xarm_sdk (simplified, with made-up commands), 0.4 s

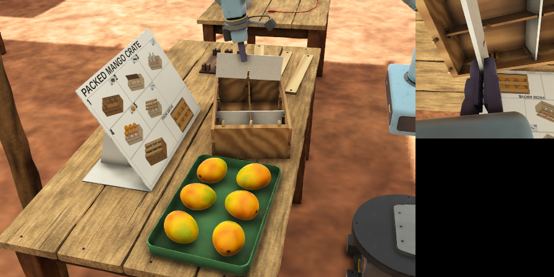R 604 194 203, -17 -4 -99, -23 97 0, 3. Camera 348 1374 708, 25 -80 -54, -96 -28 -4
arm.set_servo_cartesian([604.2, 193.6, 203.1, 179.8, -9.7, -166.5])
arm.set_gripper_position(31)

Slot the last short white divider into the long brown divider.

arm.set_servo_cartesian([600.7, 201.5, 189.7, 179.8, -10.0, -167.3])
arm.set_gripper_position(0)
